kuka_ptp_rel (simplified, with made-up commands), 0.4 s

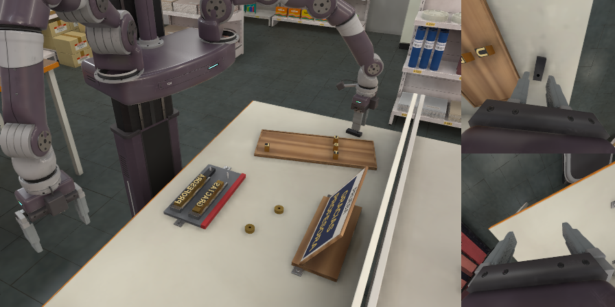R joints 55 48 6 103 0 24 -55, 293 -520 174, -1 1 -100, 0 100 1, 94. L joints 38 73 18 53 0 37 -34, 449 496 46, -1 -1 -100, -7 100 -1, 36. Torso joints 887. Base. Camera 945 -686 751, -57 59 -57, 73 69 -2

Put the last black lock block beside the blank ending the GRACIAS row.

L: PTP_REL {A1 -0.08, A2 3.56, A3 -0.76, A4 -2.59, A5 0.00, A6 -0.20, A7 0.08}
